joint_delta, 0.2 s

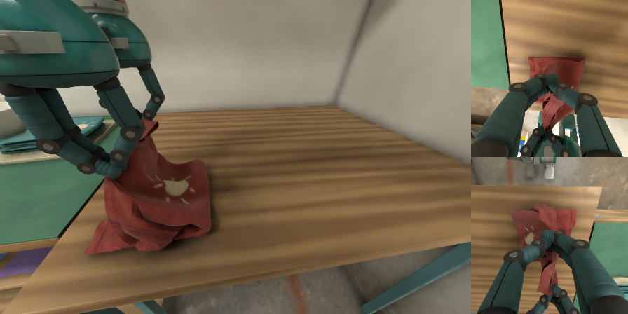R joints 95 12 -71 86 86 -92 -4, 364 125 144, 0 -1 -100, -11 99 -1, 0, tips 0 -4 146, 12 -3 145, -12 5 148. L joints 89 49 -74 91 -89 87 -24, 495 139 147, 0 1 -100, 11 -99 -1, 0, tips 0 6 145, 12 5 143, -12 -7 147. Torso joints 483. Base. Head -6 34. Camera 196 -9 256, 82 -8 -57, -10 -100 0

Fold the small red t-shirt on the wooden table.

R495472477470488526497501t500526483i500483490m500474485 L475514492509484479490500t500474484i500512493m500524487 B500500500
